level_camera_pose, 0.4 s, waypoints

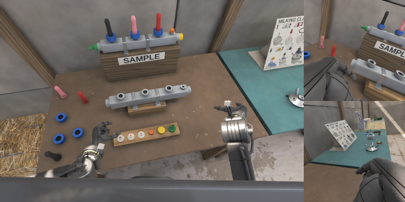R 317 525 305, -15 67 73, 98 0 19, 60, tips 13 -11 103, 13 88 104, 5 37 62, -9 33 55, -18 32 51. L -152 547 215, 61 54 58, 71 -5 -70, 28, tips 13 -11 105, 13 -67 106, 5 -37 63, -8 -34 56, -18 -33 50. Base. Head 1 58. Camera 711, 0 85 53, 100 0 0
R579631326485567573598500519060t500500500i500500500m500500500r500500500l500500500 L462637304561554558571495430028t500500500i500500500m500500500r500500500l500500500 B500500500 E500500

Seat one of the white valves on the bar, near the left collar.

Ri500501500m500499500 L458659298545568558579500438029i500499500m500501500
